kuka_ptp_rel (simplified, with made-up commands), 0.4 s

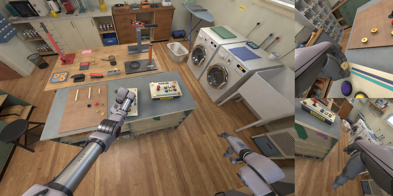R joints -30 65 126 28 -50 44, 399 -420 194, 0 0 -100, 100 0 0, 96, tips 15 -12 123, 26 105 124, 5 106 125, -16 106 122, -40 102 103. L joints 48 -1 25 -17 -106 153, 524 339 73, 0 0 -100, 88 -47 0, 31, tips 15 -24 124, 23 -70 125, 5 -70 125, -11 -40 66, -27 -37 60. Torso joints 775. Base. Head 11 57. Camera 228 14 855, 53 11 -84, 20 -98 0

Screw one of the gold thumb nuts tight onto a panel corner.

L: PTP_REL {A1 -1.38, A2 -0.26, A3 2.45, A4 -1.52, A5 -0.41, A6 -2.44}
L: GRIP(19.9)
L: SET_thumb({thumb_x -0.1, thumb_y -4.9, thumb_z 0.0})
L: SET_index({index_x -0.3, index_y 6.8, index_z 0.0})
L: SET_middle({middle_x 0.0, middle_y 6.8, middle_z 0.0})
